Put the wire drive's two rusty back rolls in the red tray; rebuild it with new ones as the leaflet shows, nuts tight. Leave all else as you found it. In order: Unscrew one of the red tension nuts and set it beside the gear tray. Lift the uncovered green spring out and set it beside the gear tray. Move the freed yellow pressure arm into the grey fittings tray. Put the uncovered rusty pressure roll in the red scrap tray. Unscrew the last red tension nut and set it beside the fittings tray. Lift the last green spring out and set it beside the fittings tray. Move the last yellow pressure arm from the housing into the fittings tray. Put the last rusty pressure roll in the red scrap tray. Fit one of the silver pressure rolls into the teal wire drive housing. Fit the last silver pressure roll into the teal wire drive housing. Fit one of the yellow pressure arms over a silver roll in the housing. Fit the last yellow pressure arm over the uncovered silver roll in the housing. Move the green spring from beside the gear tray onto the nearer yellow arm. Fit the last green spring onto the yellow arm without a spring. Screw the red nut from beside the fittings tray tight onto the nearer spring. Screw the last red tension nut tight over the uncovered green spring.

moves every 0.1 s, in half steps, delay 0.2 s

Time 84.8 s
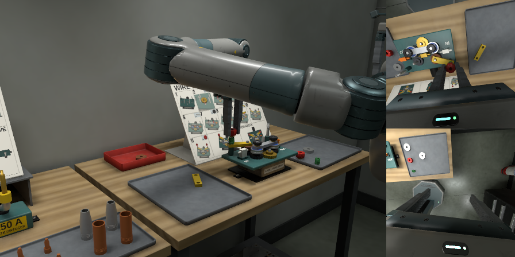C517 R674549583500600500589500546128e751514572 L532594540500600500427500431030e485526469

L500500498500354500500e504482500
L500500498500356500500
L500500498500362500500
L500500496500390500500
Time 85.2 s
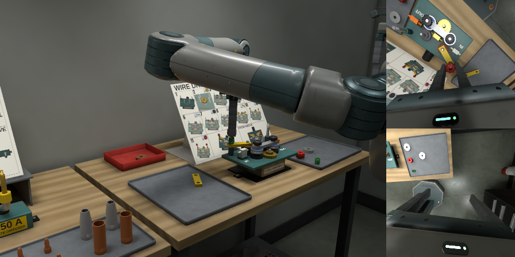C517 R674549583500600500589500546128e751514572 L532593540500600500501500400030e485523469

L500500496500424500514
L500500496500460500511
hold
L500498498
